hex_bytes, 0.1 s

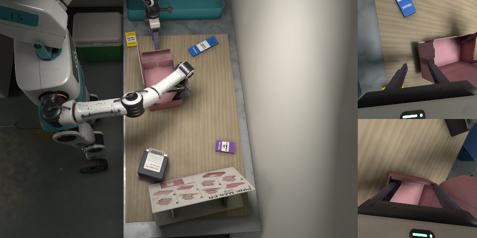R -13 1542 662, -37 91 -20, -86 -41 -31, 111. L -61 1501 974, 7 95 -32, 18 -33 -93, 70. Base. Camera 1616, 4 94 35, 100 -4 0

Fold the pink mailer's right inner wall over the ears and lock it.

8008008008008008002878018788497527FE800746800800800
